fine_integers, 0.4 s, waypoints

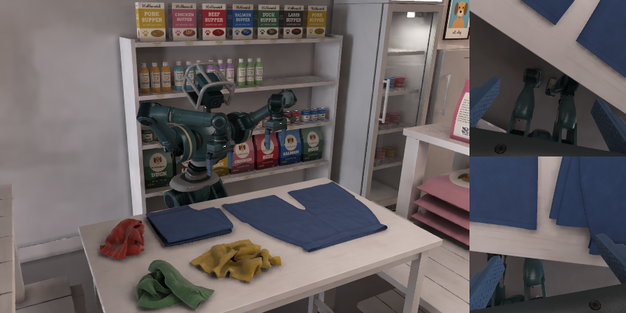R 392 -279 1099, 0 0 -100, 0 -100 0, 110. L 408 85 1132, 0 0 -100, 0 -100 0, 110. Base. Camera 1542 -1463 1723, -63 70 -33, 74 67 1
39164,-27883,109853,-31410,-1,0,11000,40788,8472,113172,31413,22,6,11000,0,0,0

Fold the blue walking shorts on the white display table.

39178,-27856,109857,-31413,-1,0,11000,40806,8501,113164,31411,22,1,11000,3445,-6413,295
